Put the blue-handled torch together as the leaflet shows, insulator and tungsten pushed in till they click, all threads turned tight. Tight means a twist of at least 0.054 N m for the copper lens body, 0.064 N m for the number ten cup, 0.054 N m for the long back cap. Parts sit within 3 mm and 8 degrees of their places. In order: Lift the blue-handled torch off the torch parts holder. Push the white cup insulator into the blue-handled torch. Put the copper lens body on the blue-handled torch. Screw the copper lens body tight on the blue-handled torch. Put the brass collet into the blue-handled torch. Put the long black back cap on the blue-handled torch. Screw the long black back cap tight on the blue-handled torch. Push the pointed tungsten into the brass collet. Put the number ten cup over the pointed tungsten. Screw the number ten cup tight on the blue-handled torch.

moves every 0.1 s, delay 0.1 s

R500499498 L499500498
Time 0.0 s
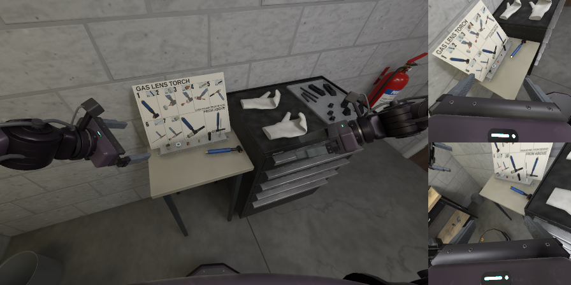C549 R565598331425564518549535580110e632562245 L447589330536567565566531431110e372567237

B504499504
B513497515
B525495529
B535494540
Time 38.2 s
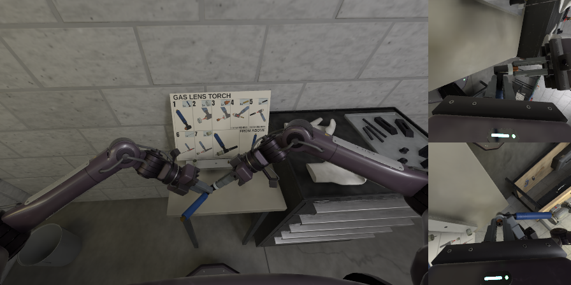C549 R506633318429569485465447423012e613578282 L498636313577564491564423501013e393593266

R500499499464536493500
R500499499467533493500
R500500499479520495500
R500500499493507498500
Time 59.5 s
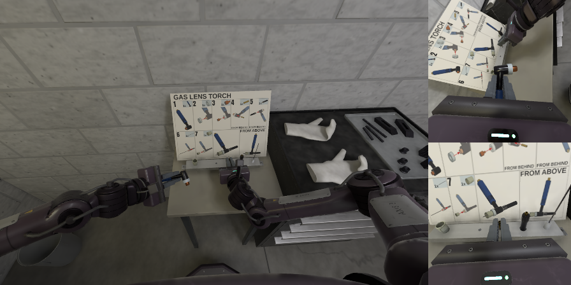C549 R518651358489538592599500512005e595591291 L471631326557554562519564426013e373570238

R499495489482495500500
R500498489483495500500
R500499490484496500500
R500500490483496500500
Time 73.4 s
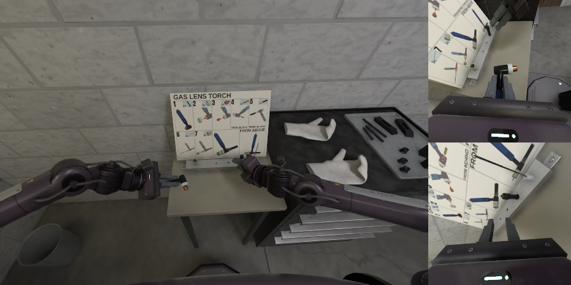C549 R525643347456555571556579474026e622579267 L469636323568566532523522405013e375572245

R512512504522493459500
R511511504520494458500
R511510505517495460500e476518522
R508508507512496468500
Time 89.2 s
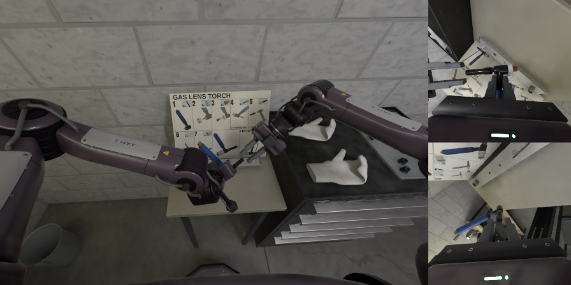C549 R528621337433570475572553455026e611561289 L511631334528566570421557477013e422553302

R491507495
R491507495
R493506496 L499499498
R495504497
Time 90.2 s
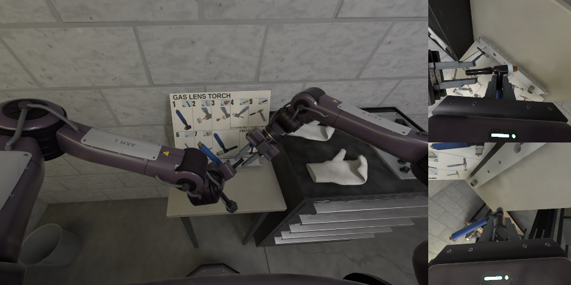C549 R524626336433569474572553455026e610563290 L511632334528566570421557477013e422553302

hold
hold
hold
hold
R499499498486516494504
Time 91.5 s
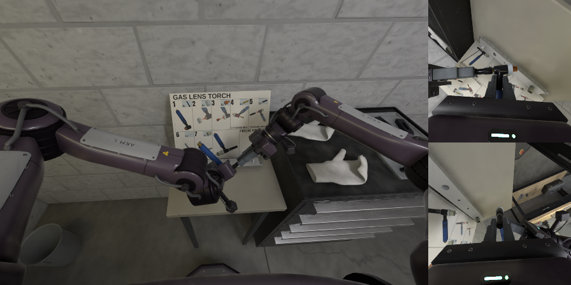C549 R524626335433570475493460409013e610567289 L511631334528566570421557477013e422553302

R499499499465537487500e498500502
R499499499465536487500
R499499499465536487500e497500502
R499499498465537487500e499497502
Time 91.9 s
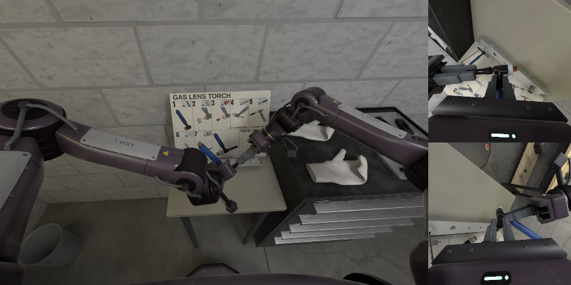C549 R524626336433570475442430459013e609567289 L511631334528566570421558477013e422553302

R499499498465537487510
R499499498465537487509
R499499499467534488500
R499499499479521492500
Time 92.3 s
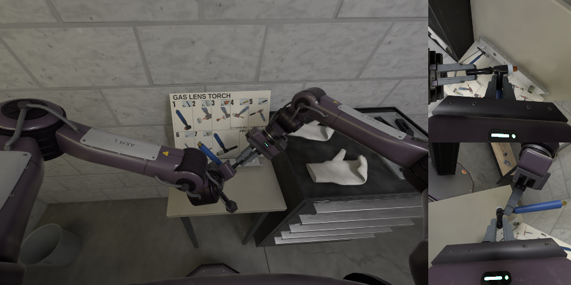C549 R524626335433570475426441534013e609568289 L511631334528566570421558477013e422553302

R499499499493508497500
hold
hold
R499499498
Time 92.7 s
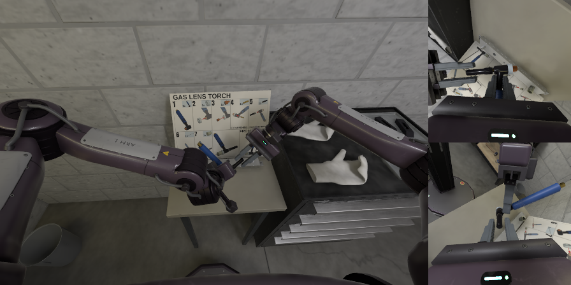C549 R524626336433570475429450550022e609569289 L511632334528566570421557477013e422553302

hold
hold
R499499499515484506500
R499499499530469511500e500490503
R499499498535464513500
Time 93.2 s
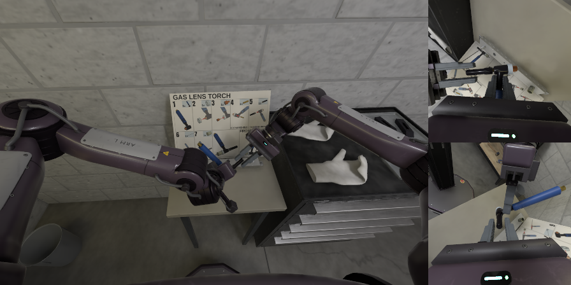C549 R524626335433570475427443538022e609569289 L511632334528566570421557477013e422553302

R499499498535463513500
R499499498535463513500
R499499499536463513500
R499499499536463513500
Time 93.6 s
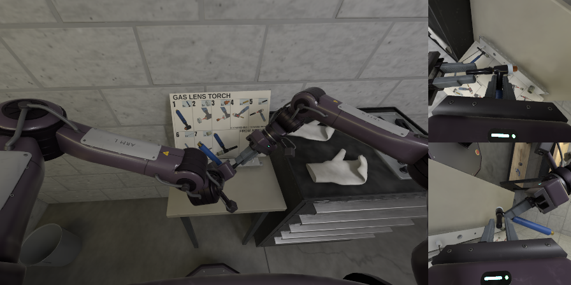C549 R524626335433570474440429463022e610565290 L511632334528566570421557477013e422553302

R499499498535464513500
R499499499535464513500e499490503
R500500499535463513500
R499499499535463513500
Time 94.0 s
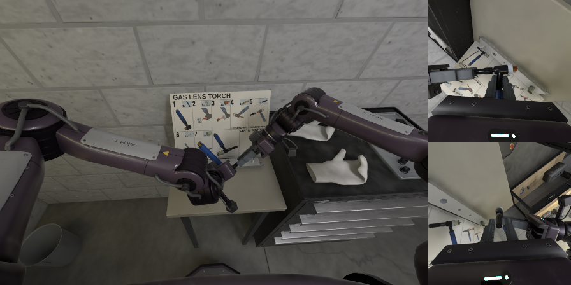C549 R524626335433570475490457410022e611561290 L511632334528566570421557477013e422553302

R499499498535464513500
R499499498536464513500
R499499498536463513500
R499499499535463513500
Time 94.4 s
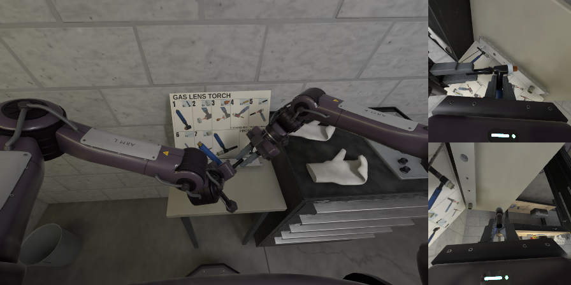C549 R524626335433570475545512412022e611558290 L511631334528566570421557477013e422553302

R499500499535464513500e498487504
R499500499535464513500
R499498499536463513500
R499499498536463513500
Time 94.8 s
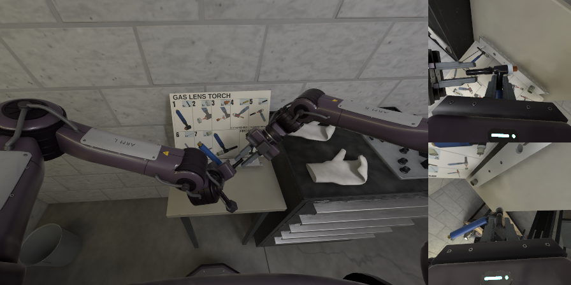C549 R524626336433570475574559467022e611553290 L511632334528566570421557477013e422553302

R499499498535464513500
R499499499535463513500
R499499499535463513500
R499499499535464513500
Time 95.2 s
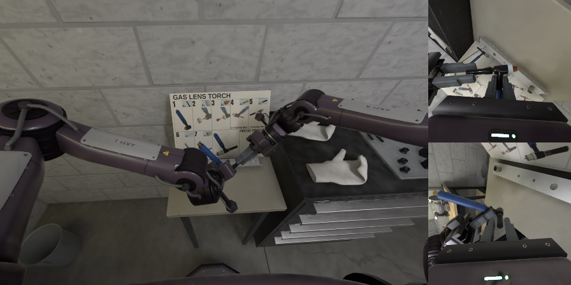C549 R524626335433570475562571534022e610549291 L511632334528566570421557477013e422553302

R499499498535463514500
R499499498535463513500
R499500499536464513494
R499499499535464513500e495487503
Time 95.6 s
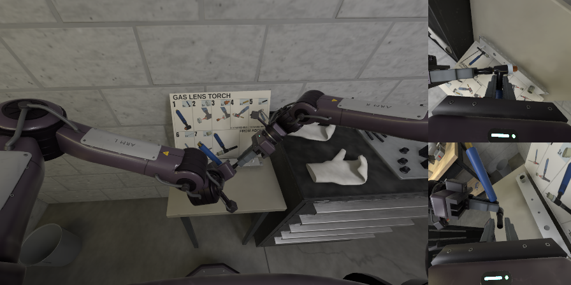C549 R524626335433570474505539592022e609545291 L511632334528566570421557477013e422553302

R499499498533466512500
R499499499521478508500
hold
R500499499501499500494
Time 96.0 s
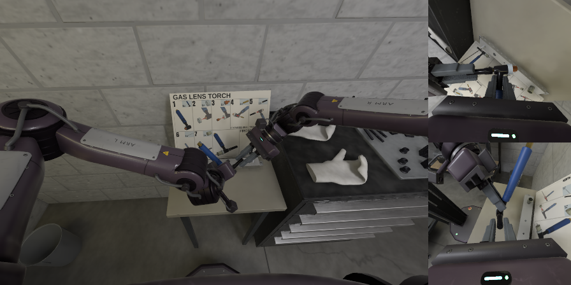C549 R524626335433570475459493591016e608540291 L511631334528566570421557477013e422553302

hold
R499499498500500500495
hold
hold
R499499499485516494500
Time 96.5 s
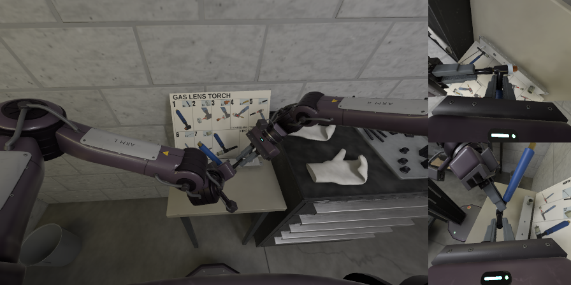C549 R524626335433570475458492590013e608540291 L511631334528566570421557477013e422553302

R499499499470531488500
R499499499465536487500
R499499499465537487500
R499499498465537487500
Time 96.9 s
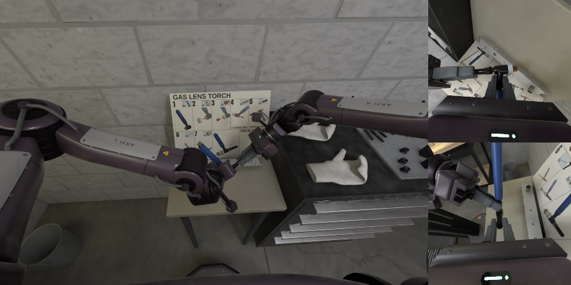C549 R524626336433570475495530595013e609544291 L511631334528566570421558477013e422553302

R499499498465537487500
R499499498465537487500
R499499499465537487500
R499499499465536487500
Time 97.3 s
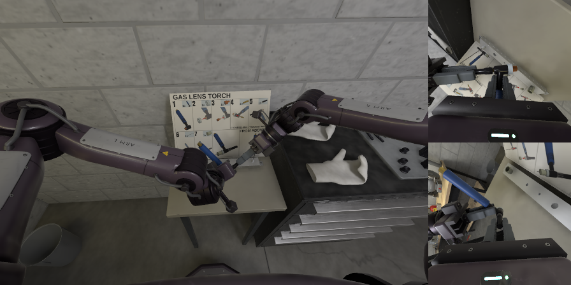C549 R524626335433570475550567554013e610549290 L511631334528566570421558478013e422553302

R499499499465536487500e498508503
R499499498465537487500
R499499498465537487500
R499499498465537487500
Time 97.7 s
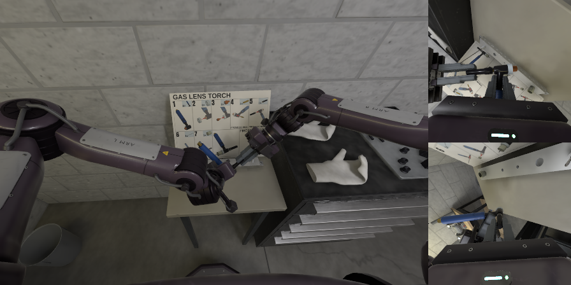C549 R524625335433570475574564481013e611553290 L511631334528566570421558477013e422553302

R499499499465537487500
R499499499465536487500
R499499499465536487500e497505504
R499499498465537487500
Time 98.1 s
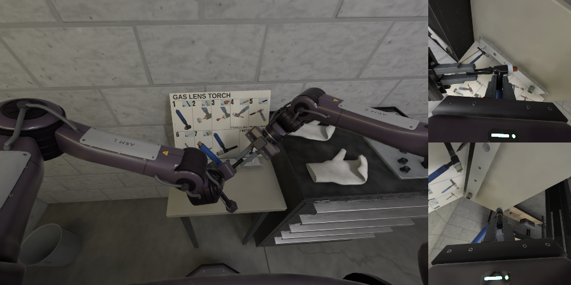C549 R524626336433570475558529424013e611557290 L511631334528566570421558478013e422553302

R499498498465537487500
R499498498465537487500
R499499499465537487500
R499499499465537487500
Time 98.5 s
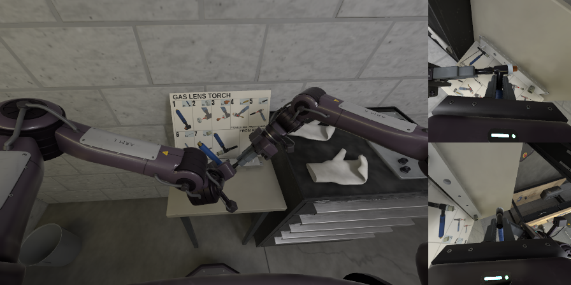C549 R524625335433570475500467406013e611560290 L511631334528565570421558478013e422553302

R499499499465537487500
R499499499465537487500
R499499499465537487500e496506503
R499499499465537487500
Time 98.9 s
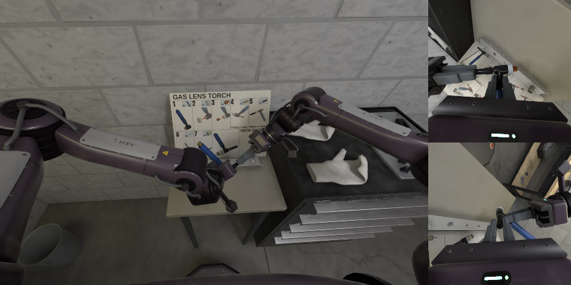C549 R524625335433570475447431451013e610565289 L511631334528566570421558477013e422553302

R499498499465537487510
R499499499465537487508
R499499499468534488500
R499499499480521493500
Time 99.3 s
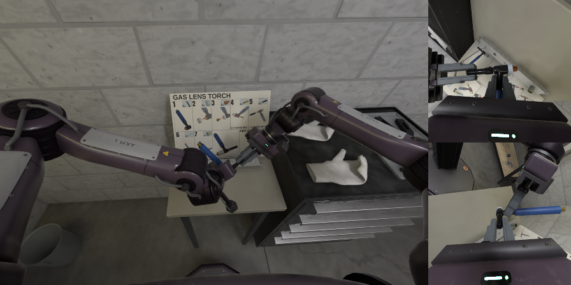C549 R524626335433570475426438525013e609568289 L511631334528566570422558477013e422553302

R499499499493508498500
R499499498
hold
hold
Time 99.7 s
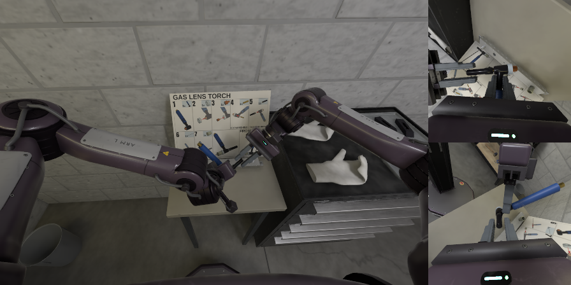C549 R524626336433570475429450550021e609570289 L511632334528566570421557477013e422553302

hold
R499499499515484505500
R499499499530469511500e499490505
R499499499535464513500
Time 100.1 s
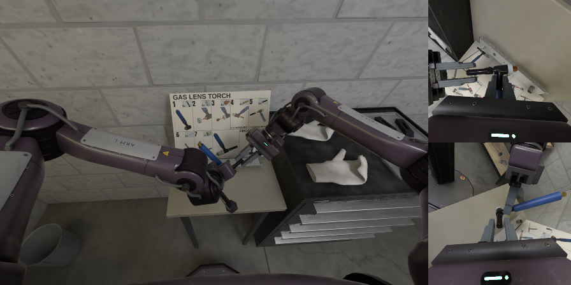C549 R524626335433570475427443538021e609569289 L511632334528566570421557477013e422553302

R500499498535463513500
R499499498536463513500
R499499499536463513500
R499499499535463513500
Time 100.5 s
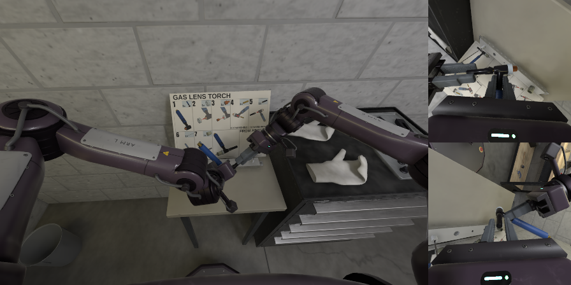C549 R524626335433570475445430454021e610565289 L511632334528566570421557477013e422553302

R499499498535464513500
R499499498536464513500e501490501
R499499498536463513500
R499499499535463513500
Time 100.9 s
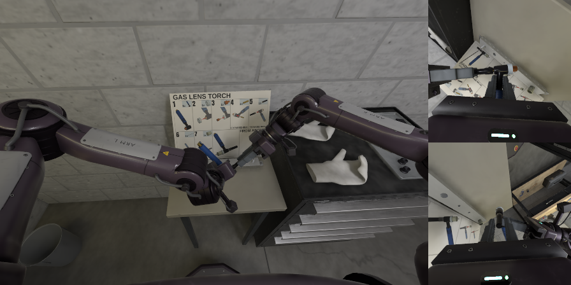C549 R524626335433570475497464407021e611561289 L511631334528566570421557477013e422553302

R499499499535464513500
R499499499535464513500
R499500498535463513500
R499499498536463513500
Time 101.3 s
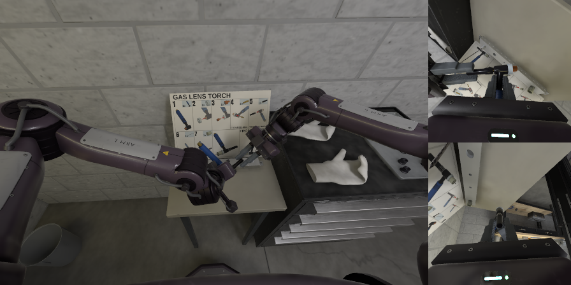C549 R524626335433570474551519416021e611558290 L511631334528566570421557477013e422553302

R499499498536464513500e499488502
R499499499535464513500
R499499499535463513500
R499500499535463513500
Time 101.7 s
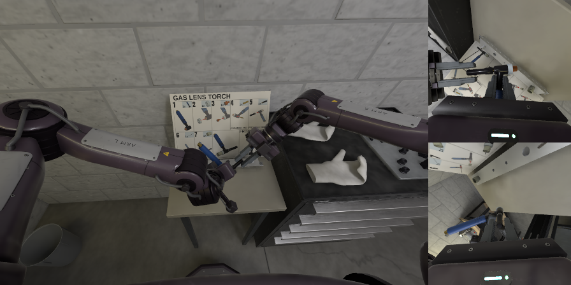C549 R524626335433570474574563476021e611554290 L511632334528566570421557477013e422553302

R499499499536463513500
R499499499536464514500
R499499499535464514500
R500499498535463513500
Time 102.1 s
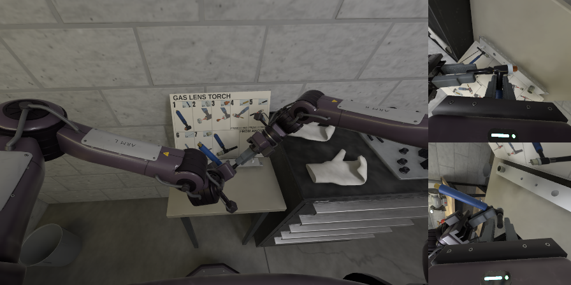C549 R524626335433569475552569551021e610550290 L511632334528566570421557477013e422553302

R499499498535463513500e495486504
R499499499535464513500
R499499499535464513494
R499499498535463513500
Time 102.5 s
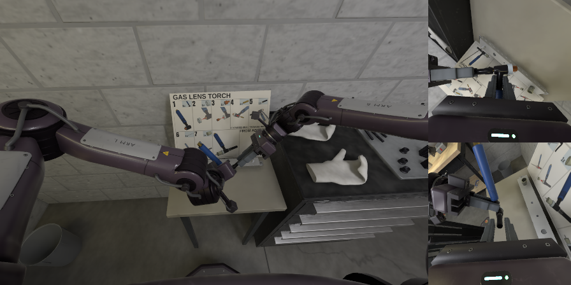C549 R524626336433570475498533594021e609544291 L511632334528566570421558477013e422553302

R499499498533466512500
R499499499521479508500
R499499499507493503494
R499499499501499500495
